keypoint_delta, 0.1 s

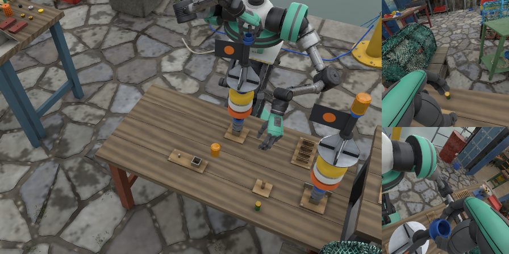R 223 878 1262, 0 100 1, 99 0 13, 30, tips 15 25 124, 24 70 125, 6 70 125, -10 41 59, -21 40 53. L 278 1212 965, -42 90 -4, -8 1 100, 44, tips 15 -18 125, 24 -76 126, 6 -77 126, -10 -40 66, -21 -39 59. Base. Camera 1523, -1 76 65, 100 2 0

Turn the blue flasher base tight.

R500499502516500514483501482t502512497i499493499m500493498r500501498l500501498 L499499501501501495500501504t500500500i501500500r500499500l500500500 B500500500
